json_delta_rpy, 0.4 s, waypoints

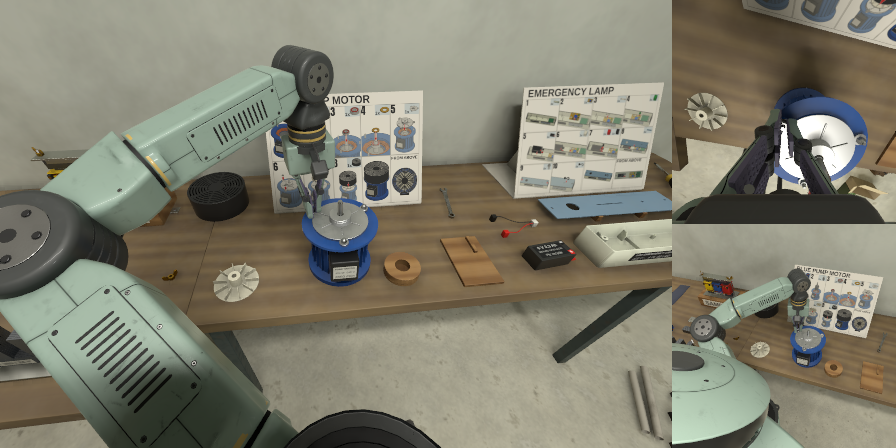R 666 166 148, 0 0 -100, 51 -86 0, 6. Base. Camera 236 19 514, 71 16 -68, 22 -98 0

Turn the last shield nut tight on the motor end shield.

{"arm": {"position": {"x": 0.2, "y": -1.0, "z": 1.0}, "rotation": {"roll": 0.1, "pitch": -0.1, "yaw": -0.4}, "grip": 0.17}}
